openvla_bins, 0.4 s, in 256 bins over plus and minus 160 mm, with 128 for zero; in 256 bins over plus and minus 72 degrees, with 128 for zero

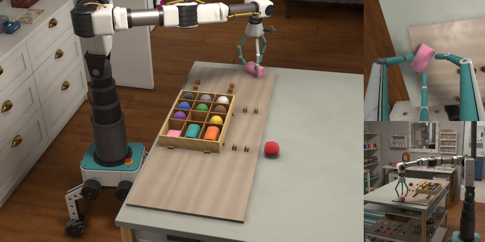R 327 -264 2311, 4 83 56, -78 38 -49, 66, tips 0 -39 199, 34 20 199, -34 20 199. Base. Camera 1158, -4 -83 -56

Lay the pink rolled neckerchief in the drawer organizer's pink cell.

128 132 131 128 129 128 98 128 128 128 128 128 128 128 128 128 128 128 128
